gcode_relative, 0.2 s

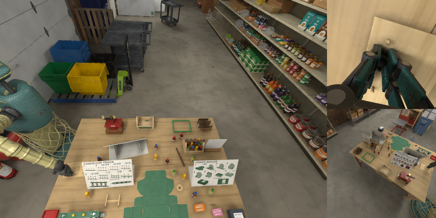R 688 -449 28, -1 0 -100, -30 95 0, 13. Base. Camera 1578 -710 1518, -9 66 -75, 98 20 6

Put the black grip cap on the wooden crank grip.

G91 G1 X-0.1 Y0.2 Z16.4 A0.0 B0.0 C0.0 S0.0
